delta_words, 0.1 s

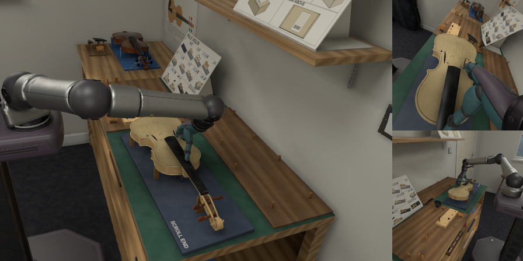R 2 665 970, -21 97 -15, -21 10 97, 96, tips 15 -36 106, 21 129 107, 2 128 110, -13 131 104, -31 125 84. Base. Camera 775, 4 52 86, 100 -8 0

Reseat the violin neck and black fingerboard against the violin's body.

R left 1 down 7 away 3 tipaway 2 tipleft 1t500500500i500500500m500501500r500500500l500500500 B500500500
